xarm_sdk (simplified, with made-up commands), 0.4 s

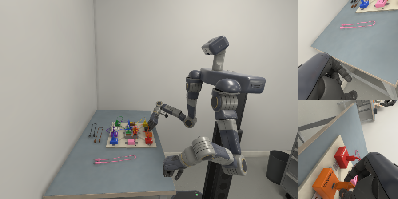R 395 -279 872, 57 7 -82, -4 100 5, 6, tips 15 32 124, 15 60 126, 7 45 63, -10 43 56, -22 42 51. L 360 367 964, -8 -11 -99, -82 57 0, 9, tips 14 -30 124, 15 -64 125, 6 -44 74, -10 -40 66, -21 -39 60. Base. Camera 556 951 1485, -11 -96 -27, -99 10 5
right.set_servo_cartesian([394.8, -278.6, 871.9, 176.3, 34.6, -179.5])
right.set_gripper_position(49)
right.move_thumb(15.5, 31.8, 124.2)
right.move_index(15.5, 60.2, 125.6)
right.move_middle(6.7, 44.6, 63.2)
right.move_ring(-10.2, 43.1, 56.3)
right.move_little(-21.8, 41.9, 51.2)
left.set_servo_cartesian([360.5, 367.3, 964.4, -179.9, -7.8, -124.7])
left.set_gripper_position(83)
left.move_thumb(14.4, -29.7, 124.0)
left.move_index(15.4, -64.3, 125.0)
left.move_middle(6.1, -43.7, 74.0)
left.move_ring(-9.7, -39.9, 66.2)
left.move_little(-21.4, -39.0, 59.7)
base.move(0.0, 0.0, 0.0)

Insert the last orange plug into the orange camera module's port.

right.set_servo_cartesian([395.7, -278.3, 867.2, 176.3, 34.7, -179.9])
right.set_gripper_position(0)
right.move_thumb(16.4, 40.1, 122.0)
right.move_index(16.4, 51.3, 122.8)
right.move_middle(6.6, 44.9, 63.9)
right.move_ring(-10.3, 43.3, 56.2)
right.move_little(-21.4, 41.9, 51.1)
left.set_gripper_position(81)
left.move_thumb(14.7, -30.3, 123.9)
left.move_index(14.8, -64.0, 124.8)
left.move_middle(5.7, -43.9, 73.8)
left.move_ring(-9.7, -40.0, 66.3)
left.move_little(-21.2, -39.0, 59.8)
base.move(-0.1, 0.1, 0.0)
